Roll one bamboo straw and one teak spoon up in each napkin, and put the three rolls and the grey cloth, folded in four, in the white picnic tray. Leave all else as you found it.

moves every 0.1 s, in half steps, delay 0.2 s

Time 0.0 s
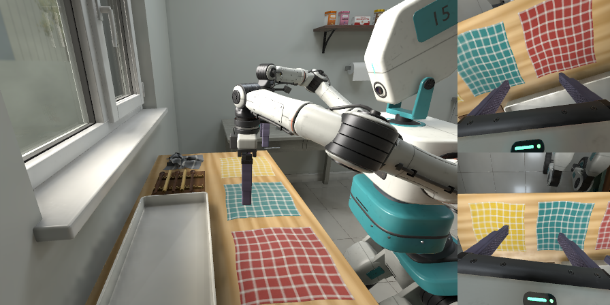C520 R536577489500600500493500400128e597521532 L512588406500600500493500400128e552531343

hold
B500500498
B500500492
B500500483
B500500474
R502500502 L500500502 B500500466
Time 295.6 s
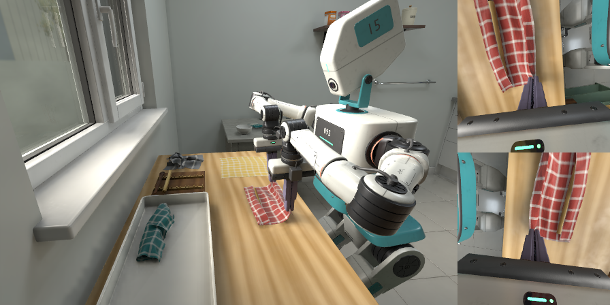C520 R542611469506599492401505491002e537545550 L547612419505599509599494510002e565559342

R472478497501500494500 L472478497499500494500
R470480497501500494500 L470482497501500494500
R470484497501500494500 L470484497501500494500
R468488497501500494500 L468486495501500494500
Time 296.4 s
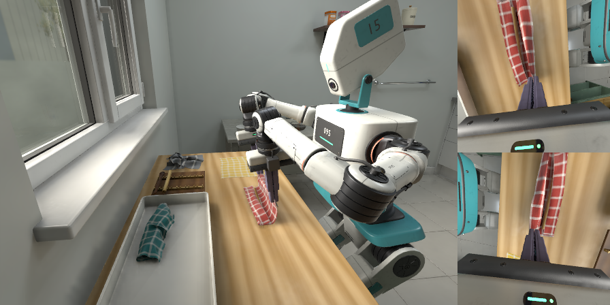C520 R529603468517598493402517491002e535545546 L534603418515598511598484510002e559557347

R466506497501500492500 L466504497501500494500
R466510497501500492500 L466510497501500492500
R466514497501500492500 L468516495501500492500
R470518497501500492500 L470518497501500492500
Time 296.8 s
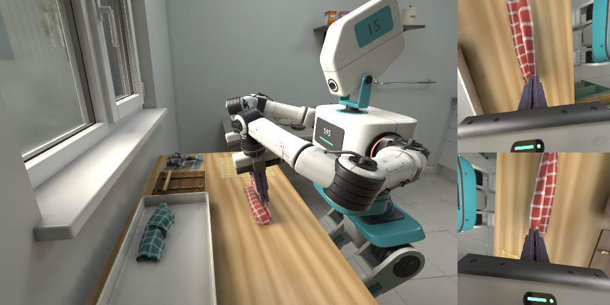C520 R521603467524597494403523491002e534547541 L526603417521597511597478509002e557554351

R472518497501500494500 L472516497499500492500e484494523
R476518498501500494500 L476518498499500492500e488488519
R478518498501500492500 L478518498501500492500e491496515
R480520498501500492500 L480520498501500492500
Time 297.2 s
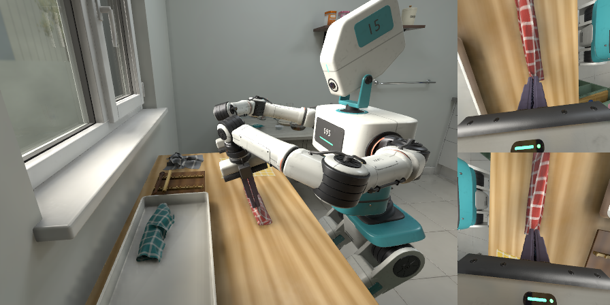C520 R515607467530595494405529491002e532550536 L520607416529595511595470509002e553555355

R484522499503500492500 L484522499501500492500
R488518499501500494500 L488518499501500494500
R490514499500500496500 L490514499500500496500
R494508499
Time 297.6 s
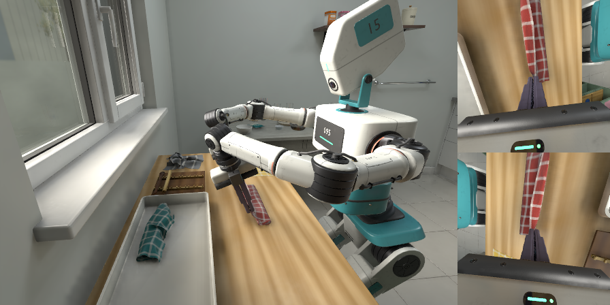C520 R511611466536593495407536491002e530553531 L516611416535593512593464509002e550555360

L498502500
R500498500500500500500
hold
R500500500
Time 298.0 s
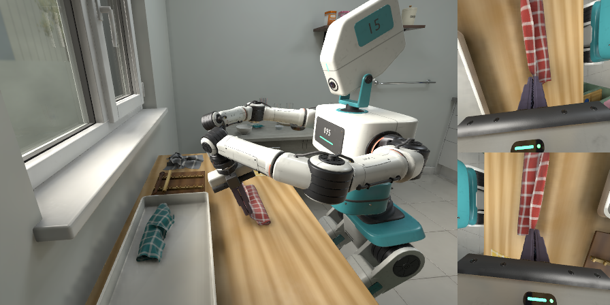C520 R510613466537593495408537491002e530554529 L515613416536593512592463509002e549557361

R496502500500500498500 L496502500500500498500
R492506499 L492504499
R490508499500500496500 L490508499500500496500
R490508499 L488508499
R488508499500500498500 L488510499500500496500
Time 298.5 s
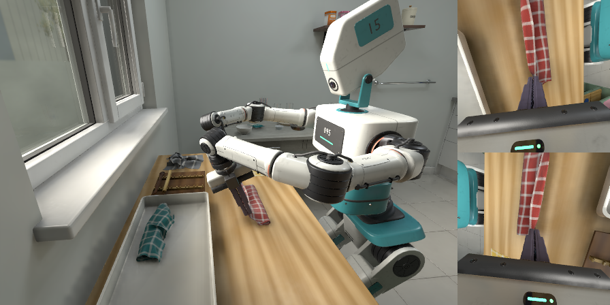C520 R509613466538592495408538491002e530555528 L514613416536592512592462509002e548557362

R488510499500500498500 L490510499
R490512499500500496500 L492512499500500498500
R492514499 L492512497500500498500
R494512499500500498500 L492512499
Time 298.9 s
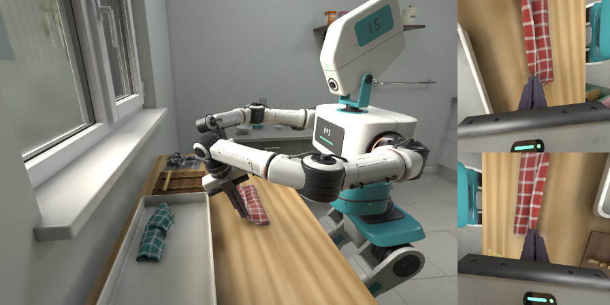C520 R506615466541591495409540491002e529556525 L511615416539591513591460509002e547558365

R494510499 L494510499500500498500
hold
R500502500 L500502500
hold
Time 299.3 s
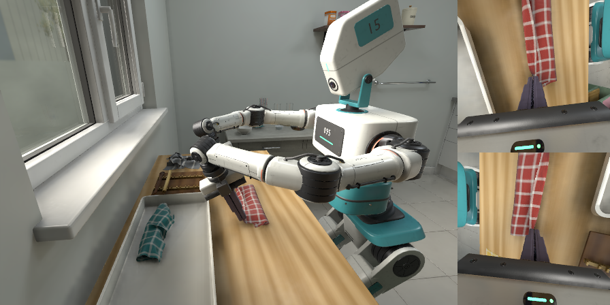C520 R505617466543590495410542491002e529558522 L510618416541591513590458509002e546559367

hold
R500500500500500498518 L500500500500500500518
R500498500
R500498500500500500500
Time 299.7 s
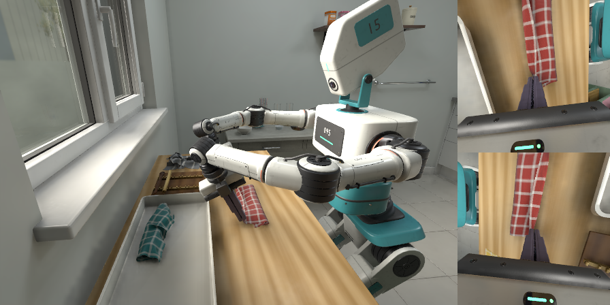C520 R505618466542590495410542491002e529558522 L510618416541590513590458509002e546560367

hold
hold
hold
hold
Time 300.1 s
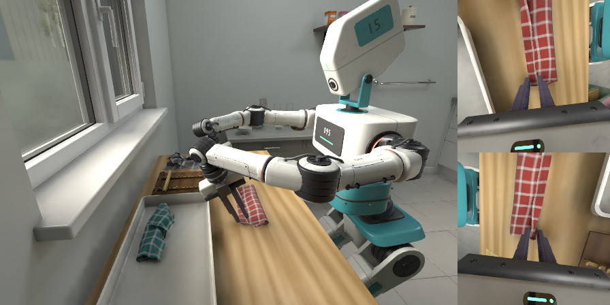C520 R505617466543590495410542491020e529558522 L510618416541590513590458509020e546560367

hold
R500496500500500502505 L498494500502500502505
R500488500497502506513 L498486500501500506512
R498482500495502508500 L500482500501498508500
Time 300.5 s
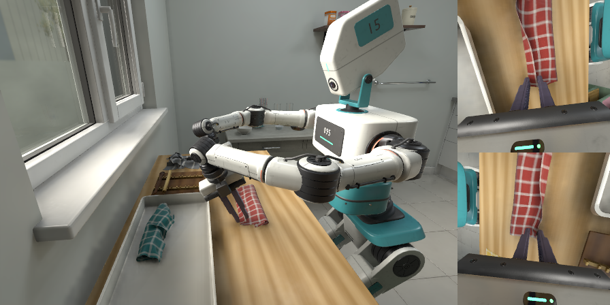C520 R505617466543590495410542491020e529558522 L510618416541590513590458509020e546560367

R500482500495502510520 L500482500503498510520
R498482500495502510500 L498482500505498511500
R500482500493502509509 L500482500505498511512
R504484496489502511500 L504484504507498513500
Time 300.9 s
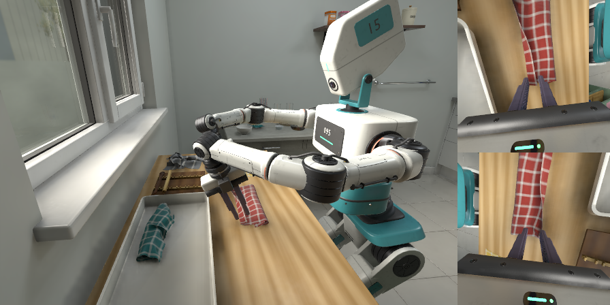C520 R505614466537592492407537491040e529556527 L509615416535592515593463509036e548558363

R511484493489504513509 L509484509509498515509
R515484487487504513500 L515484513513496515500
R520486484483504512504e514492549 L518486518514496517505
R524490482483502512500 L520490520512496517500
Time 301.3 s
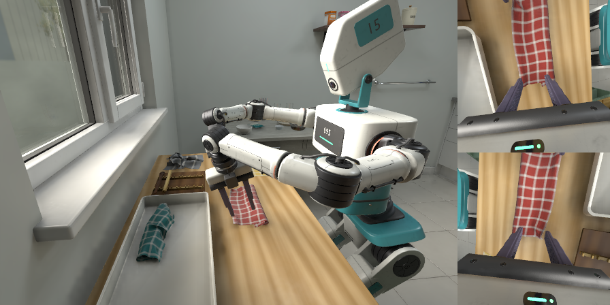C520 R506611465529595485404528491058e531553535 L510611417525595520596473509057e552556357

R526492482487502513500 L520492522511498515500
R524496482489502513500 L518498522511498513500
R524502482489502511500 L518502520509498513500
R524506480491500511500 L520504522507500513500
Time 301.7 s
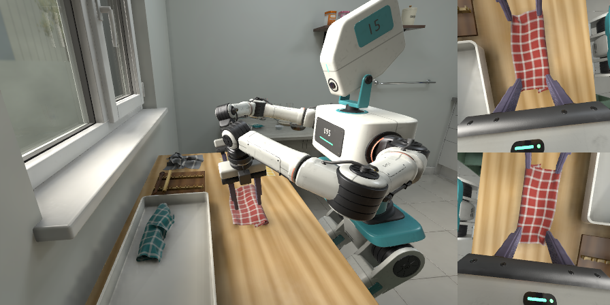C520 R511608461518595474402516490062e533552545 L515608421512595529598485509062e558557348

R524508478493500511500 L520506524505500511500
R522508478493500509500 L518508524505500511500
R520508482493500507500 L516508522505500511500
R517506486493500507500 L514506517503500508500
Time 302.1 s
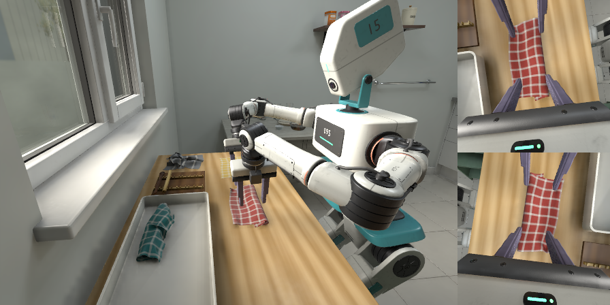C520 R515609457510594468401507490062e535553549 L518609425503594534599493510062e562559344

R515504489495500506500 L511504513503500506500
R507502495 L505504509
hold
R500500498
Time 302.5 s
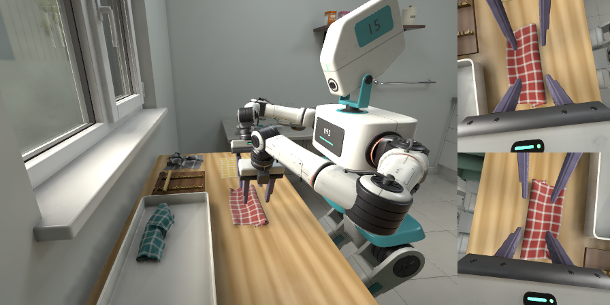C520 R520610453504593463400500490062e536553551 L522610430496593537600500510062e564560342

hold
R500502500
R500508500 L500508500
R500516500 L500516500e502500498
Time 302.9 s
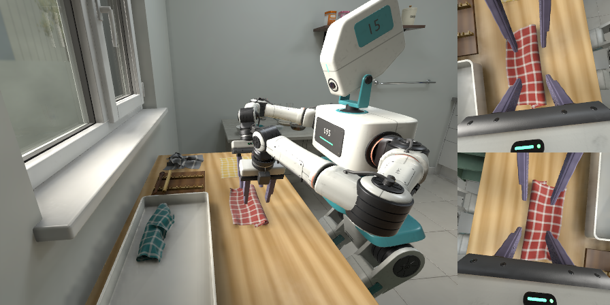C520 R520610453504593463400500490062e536553550 L522611430496593538600501510062e564560342

R500524500 L500522498
R502526502 L500524498
R502526502 L500528500
R500526500 L500526500
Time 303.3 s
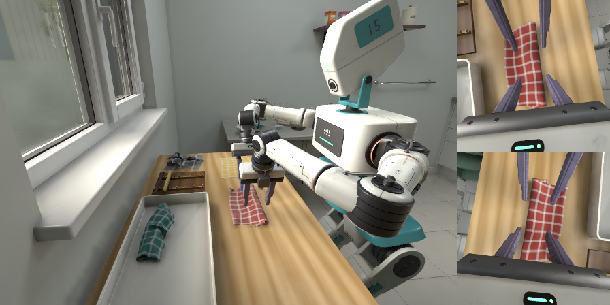C520 R520614453504593463400500490062e535555551 L522614430496593537600501510062e565561342

R500522500 L500520500
R500516500 L502516500
hold
R500502500 L500502500
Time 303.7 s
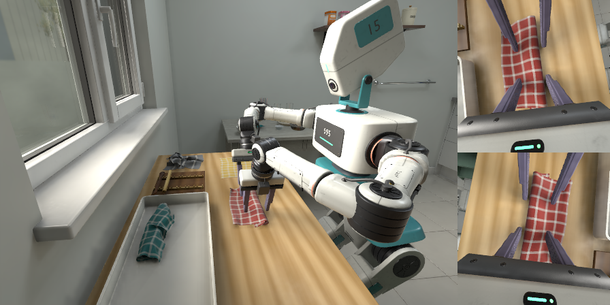C520 R520619453504593463400500490062e535558551 L522619430496593538600500510062e565563341

hold
hold
R500500500500500500496 L500500500500500500496
hold
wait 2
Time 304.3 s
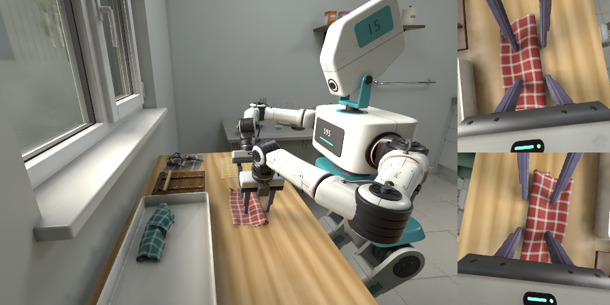C520 R520620453504593463400500490062e535558551 L522620430496593538600500510062e565564341

L500500500500500500496
R500500500500500500496
L500500500500500500496
R500500500500500500496
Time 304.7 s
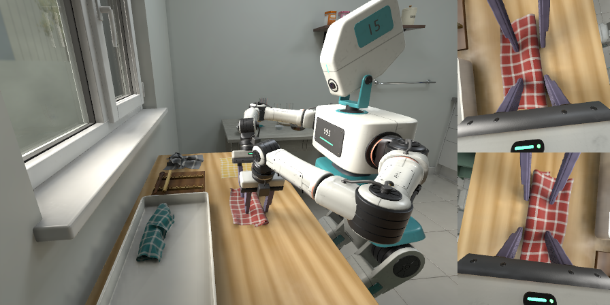C520 R520620453504593463400500490054e535558551 L522620430496593538600500510054e565564341

L500500500500500500496
R500500500500500500496
L500500500500500500497
hold
